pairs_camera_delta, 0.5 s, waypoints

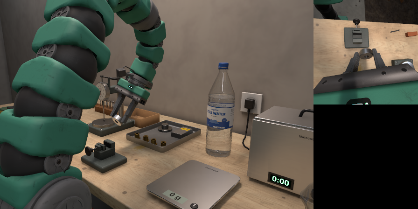R -128 41 829, -46 89 -2, -80 -41 44, 39. Camera 370, 0 -97 -24

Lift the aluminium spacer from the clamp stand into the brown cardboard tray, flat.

position x=+51 y=-30 z=+129 rotation rx=+29.7 ry=-15.0 rz=-8.9 grip=-10
